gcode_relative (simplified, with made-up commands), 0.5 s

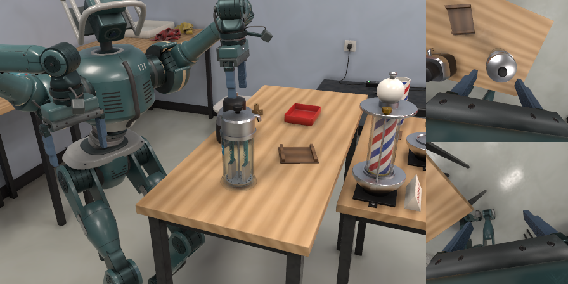R 390 -310 230, 0 0 -100, 0 -100 0, 110. L 478 119 283, 7 1 -100, 43 -90 2, 82. Base. Camera 1222 -668 644, -66 61 -43, 69 72 -4

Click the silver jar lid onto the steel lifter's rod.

T2 G91 G1 X-31.3 Y35.9 Z19.8 A0.0 B-0.1 C0.0 S99.9
